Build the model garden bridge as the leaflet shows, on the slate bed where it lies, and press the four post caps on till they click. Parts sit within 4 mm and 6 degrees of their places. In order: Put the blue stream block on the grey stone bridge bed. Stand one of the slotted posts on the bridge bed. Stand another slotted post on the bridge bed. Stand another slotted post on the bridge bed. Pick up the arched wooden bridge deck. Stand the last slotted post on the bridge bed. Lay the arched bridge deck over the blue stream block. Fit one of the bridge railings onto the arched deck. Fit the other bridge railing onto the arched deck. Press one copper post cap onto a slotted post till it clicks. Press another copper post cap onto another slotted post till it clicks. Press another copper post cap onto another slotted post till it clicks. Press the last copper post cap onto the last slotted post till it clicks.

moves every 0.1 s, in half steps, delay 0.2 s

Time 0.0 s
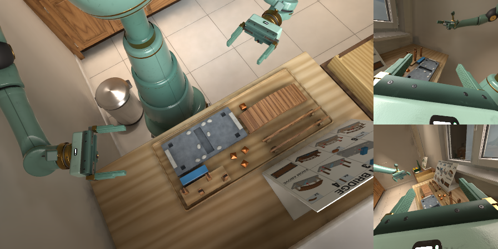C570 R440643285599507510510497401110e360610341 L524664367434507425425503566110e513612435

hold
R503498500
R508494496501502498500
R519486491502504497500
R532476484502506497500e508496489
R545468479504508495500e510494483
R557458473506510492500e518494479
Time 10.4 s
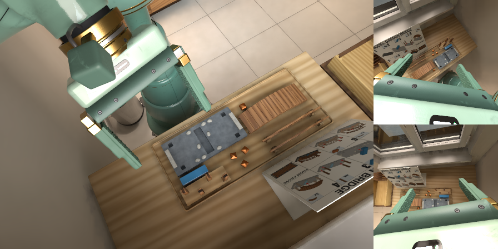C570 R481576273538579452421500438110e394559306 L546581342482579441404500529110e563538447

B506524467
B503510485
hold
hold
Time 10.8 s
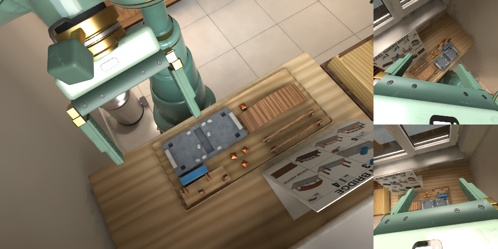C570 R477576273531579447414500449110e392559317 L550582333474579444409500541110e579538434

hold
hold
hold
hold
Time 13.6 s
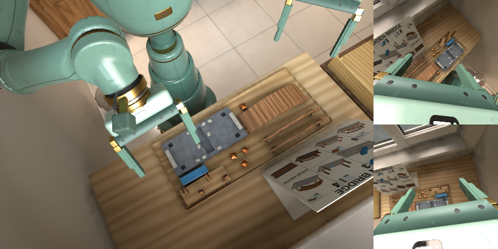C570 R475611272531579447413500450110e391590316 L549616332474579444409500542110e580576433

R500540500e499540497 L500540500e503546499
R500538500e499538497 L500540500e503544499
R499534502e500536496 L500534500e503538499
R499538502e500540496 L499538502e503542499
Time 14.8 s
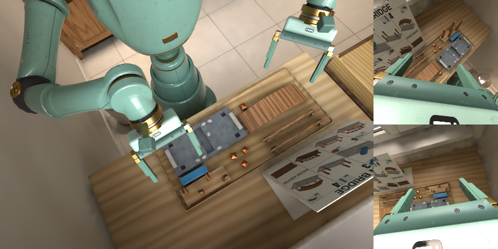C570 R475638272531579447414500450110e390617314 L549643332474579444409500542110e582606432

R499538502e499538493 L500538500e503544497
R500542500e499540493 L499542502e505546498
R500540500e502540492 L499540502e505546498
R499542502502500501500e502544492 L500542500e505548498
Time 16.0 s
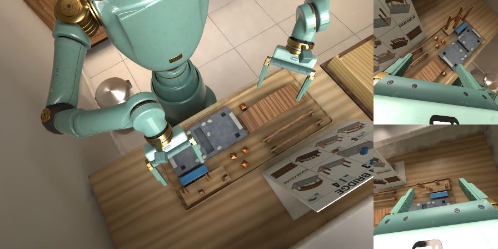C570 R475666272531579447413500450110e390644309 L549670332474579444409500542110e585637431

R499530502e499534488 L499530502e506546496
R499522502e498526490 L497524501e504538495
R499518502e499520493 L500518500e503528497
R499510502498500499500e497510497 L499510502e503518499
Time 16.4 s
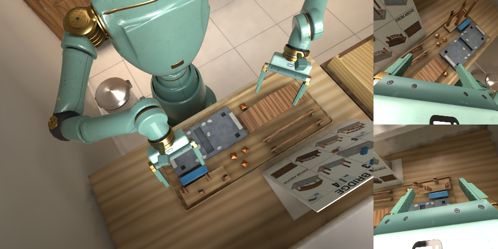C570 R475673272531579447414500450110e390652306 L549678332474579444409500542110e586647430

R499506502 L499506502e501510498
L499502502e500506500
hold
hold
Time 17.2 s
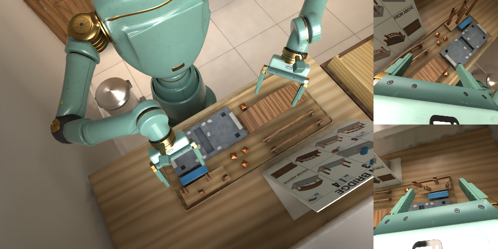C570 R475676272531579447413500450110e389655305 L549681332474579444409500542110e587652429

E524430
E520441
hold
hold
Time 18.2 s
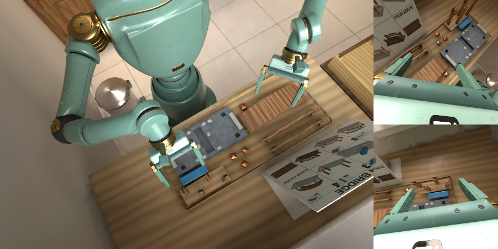C570 R475676272531579447413500450110e389655305 L549681332474579444409500542110e587652429

R500496500502506501460
R502500501502508501460
R502504501502508501475
R500514500505518503500
R500526500510530503500
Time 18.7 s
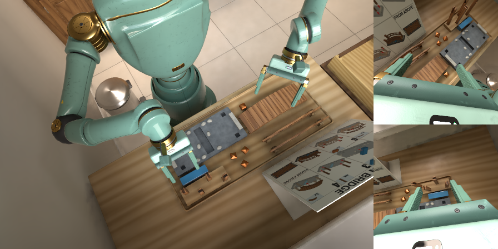C570 R475676272529579446412500453069e391654305 L549681332474579444409500542110e587652429

R500530500510534503500
R499530502510534503500
R496528502511534502500
R496530502511534502500
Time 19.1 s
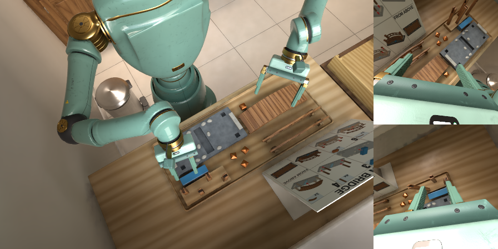C570 R476681272516583446404500471049e396653304 L549681332474579444409500542110e587652429

R496530502511534502500
R496528502512534500500
R498530503512534500500
R497530505510534499500
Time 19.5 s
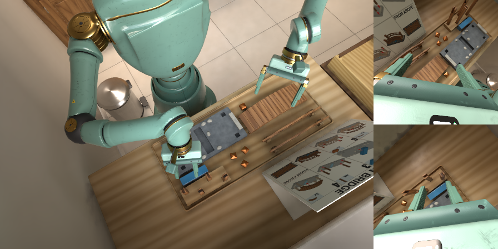C570 R475688272501587451400500497049e403652304 L549681332474579444409500542110e587652429

R497530505511534497500
R498528503509534496500
R500530504509534496500
R499534506512534496500
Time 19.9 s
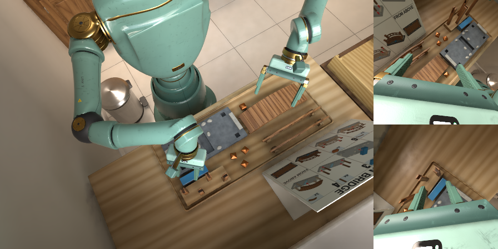C570 R474695273490591460403500524049e408651304 L549681332474579444409500542110e587652429

R497536505510534495500
R498534503508532495500
R500530504509532493500
R500524504509534493500
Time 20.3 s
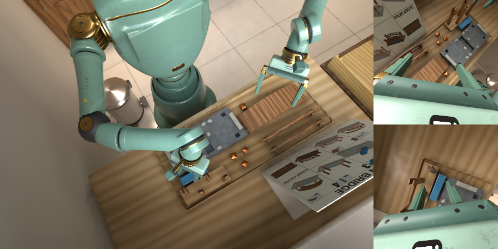C570 R474702274484594470413500549049e412653305 L549681332474579444409500542110e587652429

R500524504507536492500
R501524505508534491500
R501524503508532491500
R501526503507532492500
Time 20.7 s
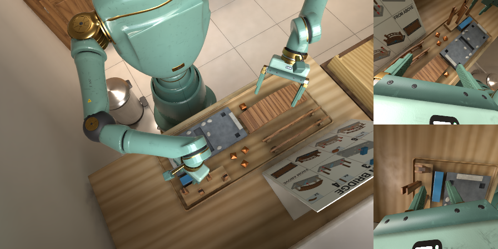C570 R474708274482596480429501570049e414655305 L549681332474579444409500542110e587652429

R501524503506528494500
R501520503504522493500
R501518503502514497500
R499518502
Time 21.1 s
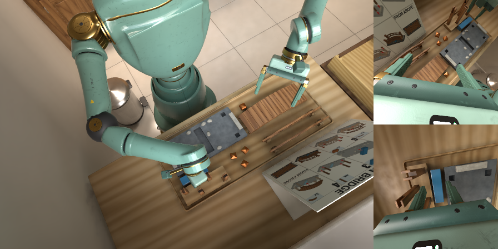C570 R474714275484598490447500585049e415657306 L549681332474579444409500542110e587652429

R499512502
hold
R500500500
hold
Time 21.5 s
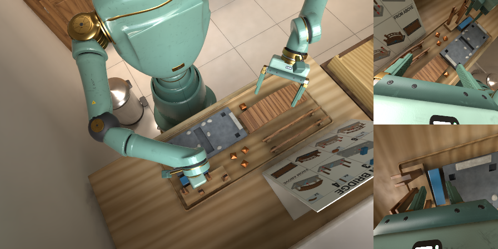C570 R474718275485598492453500588049e415659306 L549681332474579444409500542110e587652429

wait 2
R499502502500500500484
R499506502
R499510502
R499510502
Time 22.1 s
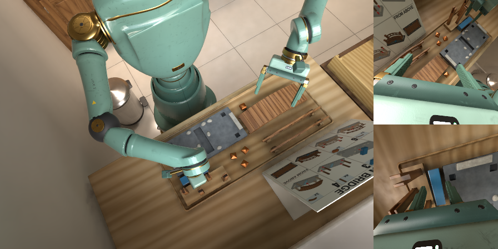C570 R474719275485598492452500588034e416659306 L549681332474579444409500542110e587652429

R499510502
R500510500
R500510500
R499510502
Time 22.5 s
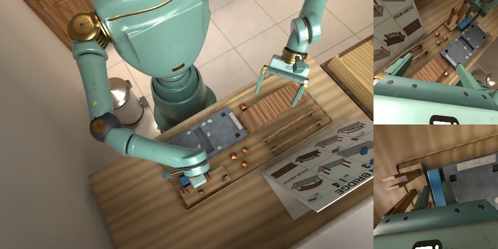C570 R474721275485598492453500588033e416661307 L549681332474579444409500542110e587652429

R499510502
R500510500
R502510501
R499508502
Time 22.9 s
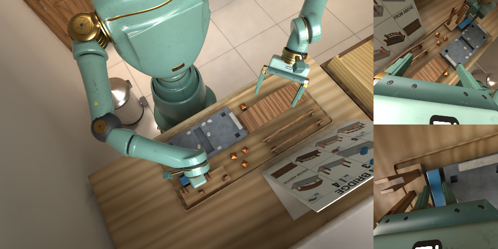C570 R474724275485598492452500588033e416662307 L549681332474579444409500542110e587652429

R497504501
R500502500
R500500500
hold
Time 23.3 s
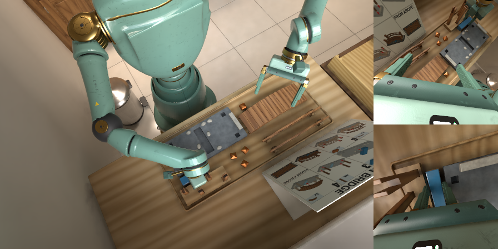C570 R474725275485598492452500588033e416663307 L549681332474579444409500542110e587652429

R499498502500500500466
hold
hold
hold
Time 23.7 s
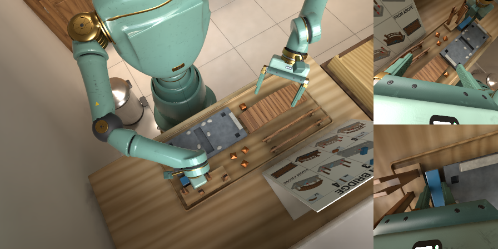C570 R474726275485598492452500588029e416663307 L549681332474579444409500542110e587652429

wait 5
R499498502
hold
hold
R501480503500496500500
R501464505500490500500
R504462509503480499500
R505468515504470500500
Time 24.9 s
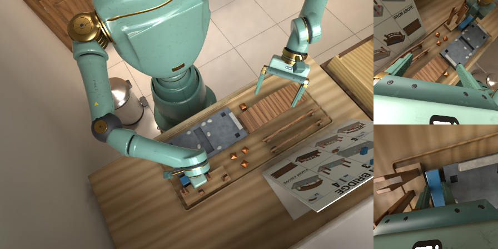C570 R475723276485598491450500587029e416663307 L549681332474579444409500542110e587652429

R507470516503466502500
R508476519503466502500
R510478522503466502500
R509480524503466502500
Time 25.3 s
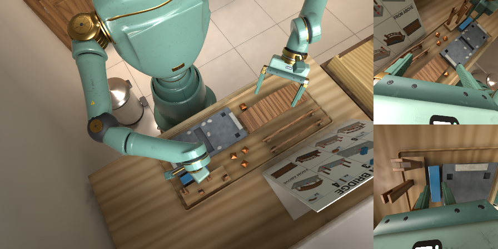C570 R476716279486599491432498573022e414659306 L549681332474579444409500542110e587652429

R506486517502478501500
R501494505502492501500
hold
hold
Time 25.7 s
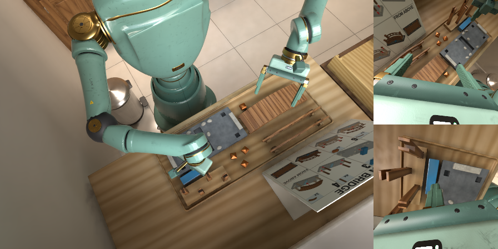C570 R477713283487599490419495558000e414658306 L549681332474579444409500542110e587652429

R500498500500500500540
R498496499501504498540
R497496498501510498532
R498496496501512498500
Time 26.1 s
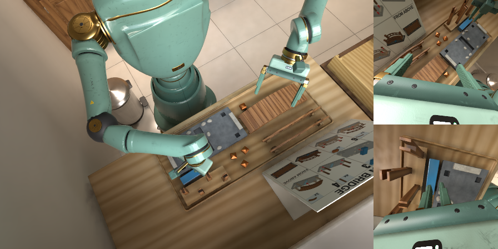C570 R478713282487599491419495558033e415658306 L549681332474579444409500542110e587652429

R497496493502512497500
R496498488501518494500
R493504484502526492500
R495510485502530492500
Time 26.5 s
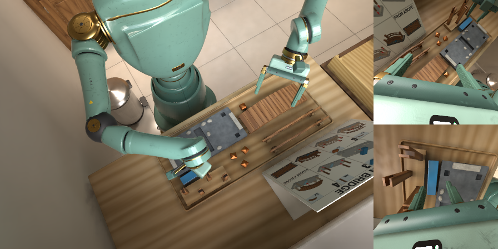C570 R477712281489599493425496566050e414658306 L549681332474579444409500542110e587652429

R496512488501530491500
R496512491501526491500
R498512496501520494500
R500516500
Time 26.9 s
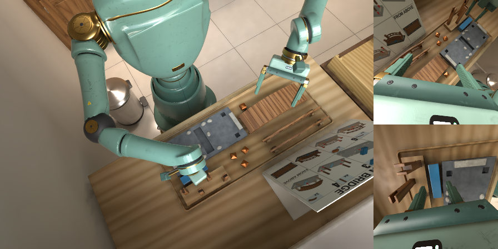C570 R476714278494600496441499581050e412659306 L549681332474579444409500542110e587652429

R500520500500504500500
R499512502
R499504502
hold
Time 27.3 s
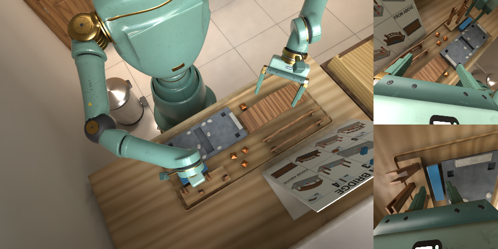C570 R476718277495600497447499585050e411661306 L549681332474579444409500542110e587652429

hold
hold
R499508502498500499484
R499518502
R499522502
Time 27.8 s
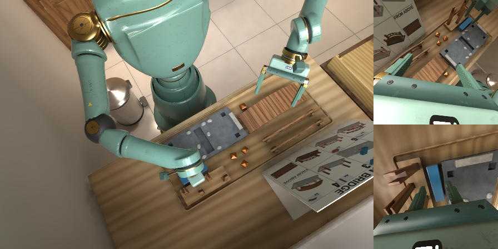C570 R476718277495600497447500585050e411661306 L549681332474579444409500542110e587652429

R500520500
R500516500
R499514502
R500508500
